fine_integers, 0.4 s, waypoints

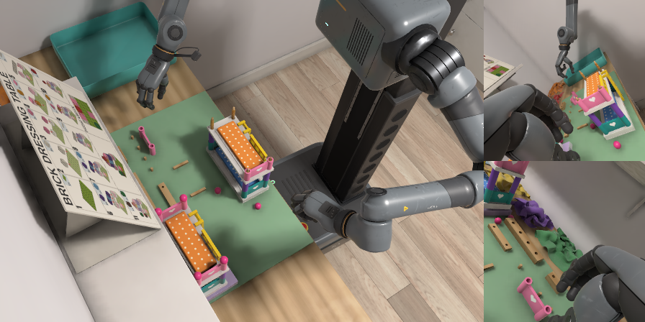R 569 -253 165, 9 5 -99, 90 43 10, 30, tips 17 23 124, 26 70 124, 6 70 125, -13 40 66. L 396 295 256, 12 -30 -95, -34 88 -32, 22, tips 17 -28 124, 25 -67 124, 6 -66 124, -13 -40 66. Base. Camera 860 646 1415, -29 -41 -86, -87 49 6
56858,-25307,16548,16449,26165,1421,3017,1690,2342,12374,2564,7017,12444,560,7000,12486,-1311,4027,6639,39609,29514,25598,-5498,29917,-4985,2226,1697,-2773,12380,2531,-6662,12423,560,-6635,12424,-1310,-4013,6632,0,0,0

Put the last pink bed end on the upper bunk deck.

60979,-23911,12925,20020,23988,298,3017,1700,2301,12368,2558,7044,12508,560,7049,12503,-1313,4027,6650,39512,30863,24685,-5886,29789,-5262,2224,1657,-2693,12298,2553,-6666,12422,560,-6720,12425,-1322,-4012,6622,-2,-1,-3
